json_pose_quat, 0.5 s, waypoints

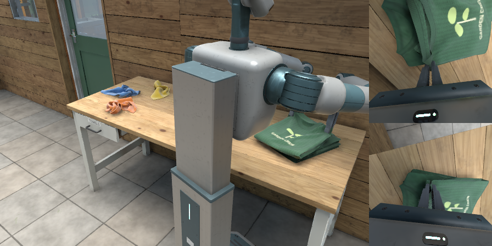R 645 -112 899, -16 2 -99, -98 14 16, 9. L 679 115 899, -16 2 -99, -98 14 16, 8. Base. Camera -713 -669 1648, 54 70 -47, 78 -63 -3
{"right": {"position": [0.645, -0.112, 0.899], "rotation": [0.051, 0.652, -0.754, -0.060], "gripper": 0.009}, "left": {"position": [0.679, 0.115, 0.899], "rotation": [0.054, 0.651, -0.754, -0.061], "gripper": 0.008}, "base": [0.000, 0.000, 0.000]}

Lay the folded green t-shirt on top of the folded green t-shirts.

{"right": {"position": [0.663, -0.115, 0.877], "rotation": [0.056, 0.652, -0.753, -0.066], "gripper": 0.005}, "left": {"position": [0.697, 0.112, 0.876], "rotation": [0.056, 0.652, -0.753, -0.069], "gripper": 0.004}}
